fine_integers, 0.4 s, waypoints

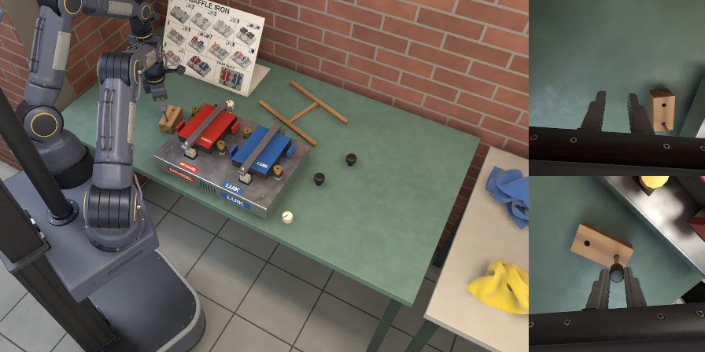R 442 204 941, 0 0 -100, -44 -90 0, 18. L 511 368 988, 0 0 -100, 35 -94 0, 28. Base. Camera -82 -954 2096, 40 47 -79, 75 -66 -1
44212,20388,94099,30579,-7159,46,1785,51134,36778,98812,30902,5567,64,2776,0,0,0

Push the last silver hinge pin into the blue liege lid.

44305,18977,102099,30619,-7168,-57,17,51051,36772,98706,30907,5567,76,2776,-1,-1,-1
